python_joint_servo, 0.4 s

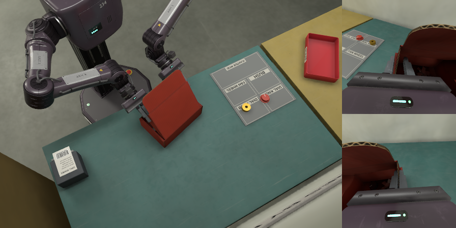R joints 104 35 -118 122 -60 -65 -6, 558 -120 940, 90 -3 -43, -6 -100 -4, 2. L joints 105 30 -118 121 -64 -64 1, 556 99 939, 91 1 -42, 4 -100 4, 24. Torso joints 661. Base. Camera 989 -393 2078, -31 28 -91, 70 71 -2
right.servo_j([1.815, 0.614, -2.054, 2.135, -1.041, -1.137, -0.105])
right.gripper.move(0.002)
left.servo_j([1.826, 0.515, -2.062, 2.109, -1.119, -1.126, 0.016])
left.gripper.move(0.024)
torso.move(0.661)
base.move(0.000, 0.000, 0.000)

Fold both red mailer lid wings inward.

right.servo_j([1.814, 0.613, -2.057, 2.135, -1.038, -1.144, -0.104])
right.gripper.move(0.000)
left.servo_j([2.142, 0.594, -2.425, 2.299, -0.518, -1.055, -0.374])
